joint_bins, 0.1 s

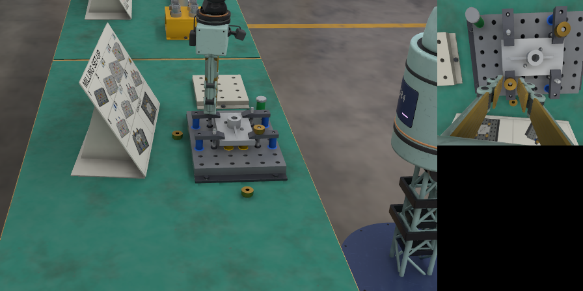R joints -3 44 115 0 22 -167, 725 40 101, 0 0 -100, 17 99 0, 37. Torso joints 221. Camera 902 1644 904, -11 -86 -50, -99 11 3

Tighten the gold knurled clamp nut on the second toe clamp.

128 128 128 128 128 128 1 128
